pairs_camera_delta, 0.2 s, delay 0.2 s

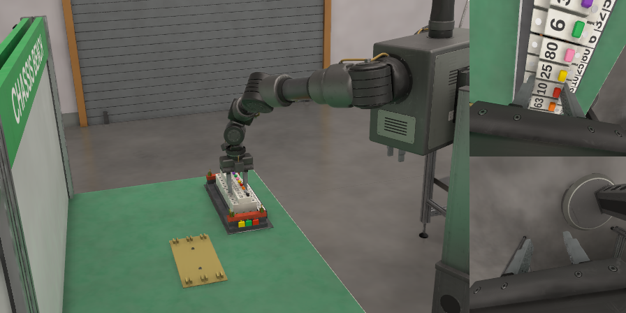R 583 -4 2028, 4 93 36, 35 32 -88, 54. L 10 112 1991, 5 93 36, 97 -13 21, 44. Base. Camera 895, -4 -93 -35

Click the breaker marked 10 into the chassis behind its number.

R: position x=+0 y=+0 z=+0 | L: position x=+1 y=+7 z=+3 rotation rx=+0.0 ry=+0.0 rz=+0.1 grip=-11 | base forward=+0 left=+0 turn_left=+0.0
